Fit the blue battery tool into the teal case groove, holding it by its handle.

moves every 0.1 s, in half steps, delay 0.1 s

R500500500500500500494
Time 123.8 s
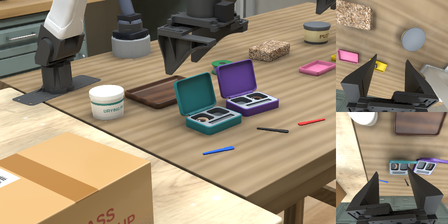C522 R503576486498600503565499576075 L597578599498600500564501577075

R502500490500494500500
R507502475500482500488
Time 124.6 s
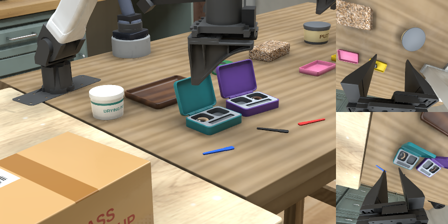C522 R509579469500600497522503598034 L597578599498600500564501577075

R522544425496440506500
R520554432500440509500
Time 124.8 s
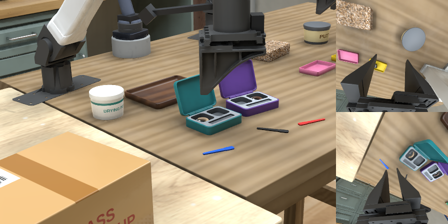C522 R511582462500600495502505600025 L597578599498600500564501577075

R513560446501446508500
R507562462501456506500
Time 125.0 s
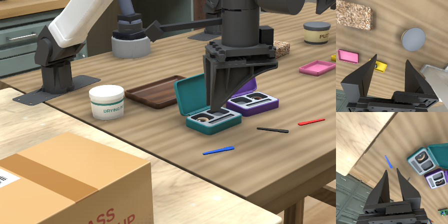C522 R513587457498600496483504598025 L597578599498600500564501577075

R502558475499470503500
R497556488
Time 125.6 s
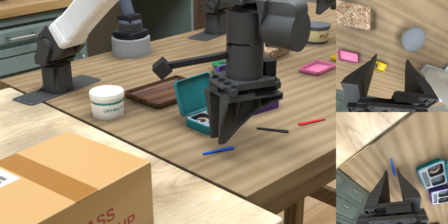C522 R515597454498600495470504595025 L597578599498600500564501577075

R493504494499500503497
R489520496502500505496
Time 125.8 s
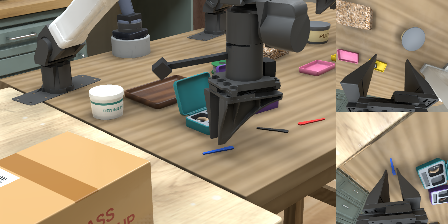C522 R514597454498600495470504595022 L597578599498600500564501577075

R488538497506498508500
R487544495506498508497
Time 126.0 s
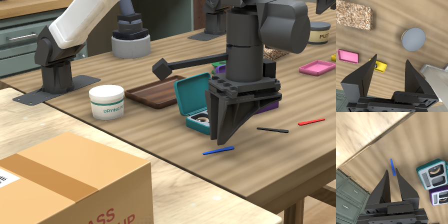C522 R514599454497600497470502595021 L597578599498600500564501577075

R488540497506500508500
R490532498505500507500
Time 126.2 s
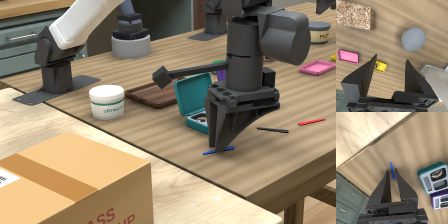C522 R513602454495600498470500595018 L597578599498600500564501577075

R490528498
R490530498
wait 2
R489530500505500507497
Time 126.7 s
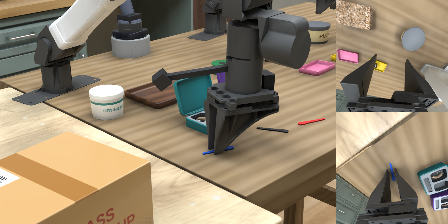C522 R513602454495600498470500595018 L597578599498600500564501577075

hold
R489528500504500505497
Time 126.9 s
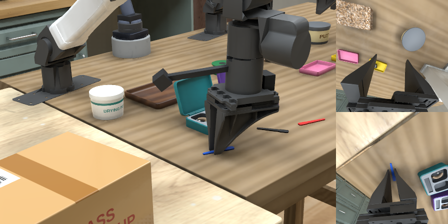C522 R513602454495600498470500595014 L597578599498600500564501577075

R490528498
R489530500505500507497
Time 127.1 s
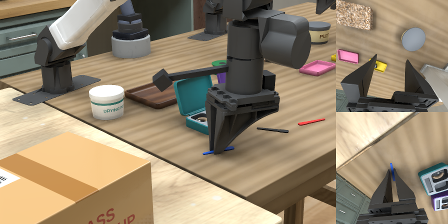C522 R513602454495600498470500595011 L597578599498600500564501577075

hold
R488528503505500507497
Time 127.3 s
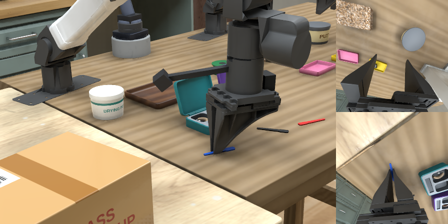C522 R513602454495600498470501595007 L597578599498600500564501577075

hold
R488530503
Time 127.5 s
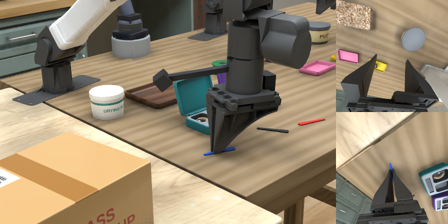C522 R513602454495600497470501595005 L597578599498600500564501577075

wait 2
R491510500503500503509
R494490496500498500500
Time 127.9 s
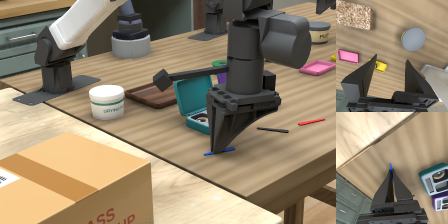C522 R513602454495600498470501595005 L597578599498600500564501577075

R496464500497494499500
R499440507496486500500
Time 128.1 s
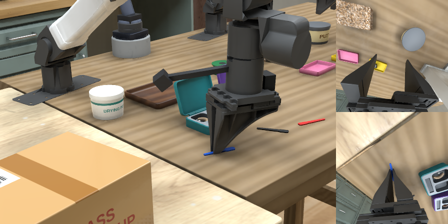C522 R513601454495600498469500595006 L597578599498600500564501577075

R509420540491474500500
R522418575488464497500
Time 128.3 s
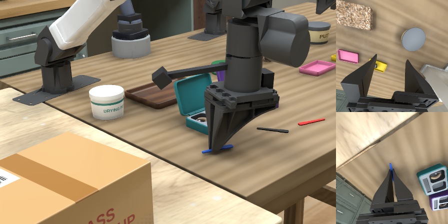C522 R513598455493600498465500593006 L597578599498600500564501577075

R532440606488458497500
R530474607489462500500
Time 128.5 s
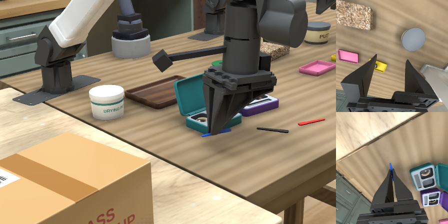C522 R515591463495600494454503589006 L597578599498600500564501577075

R516504576493476503500
R504518544
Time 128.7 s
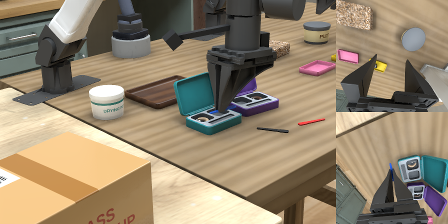C522 R518590473496599490444506583006 L598578599498600500564501577075

R501512522
hold
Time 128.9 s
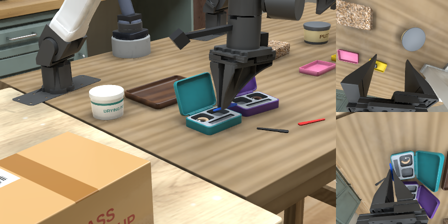C522 R518593477495599490442505581006 L598578599498600500564501577075

R502490499497500497500
hold
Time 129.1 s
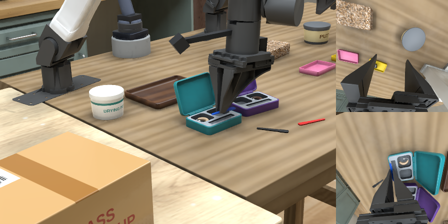C522 R518593477494599491442504581006 L597578599498600500564501577075

R503490501
R500500504498498501500
R495514509502498505500
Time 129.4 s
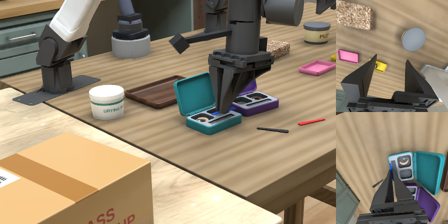C522 R518594478494599491441504581006 L597578599498600500564501577075

R496516511503498507500
R496518511503498507500
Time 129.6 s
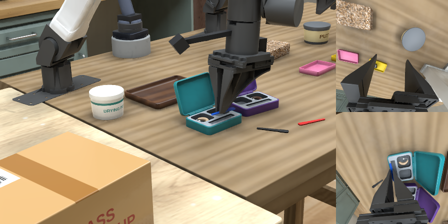C522 R518594478493599491441503581006 L597578599498600500564501577075

R495520509
R496520506
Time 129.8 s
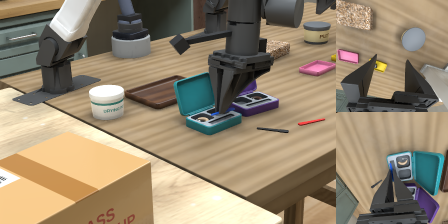C522 R518594478493599492441503581006 L597578599498600500564501577075

hold
R496518506502498505500
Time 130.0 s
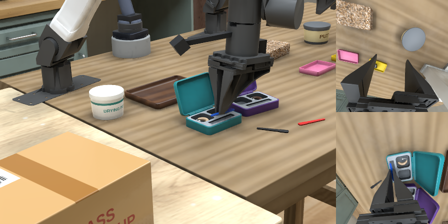C522 R518595478492599492441502581006 L597578599498600500564501577075

R496514506
hold
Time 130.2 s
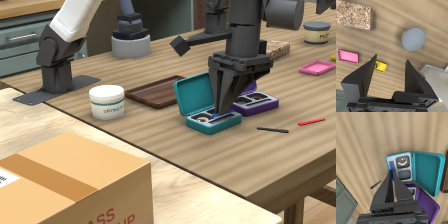C522 R518595478492599492441502581006 L597578599498600500564501577075

hold
R496518506502498505500
R494520507
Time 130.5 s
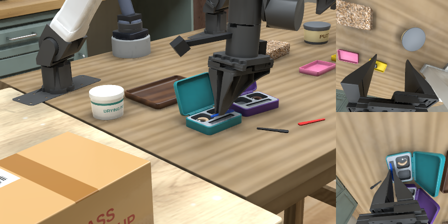C522 R518595478492599492441502581006 L597578599498600500564501577075

R494520507503498507500
R496518506
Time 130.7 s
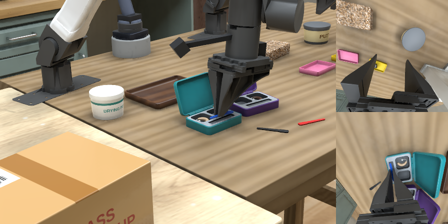C522 R517596479491599493441501581006 L597578599498600500564501577075

hold
R500510504
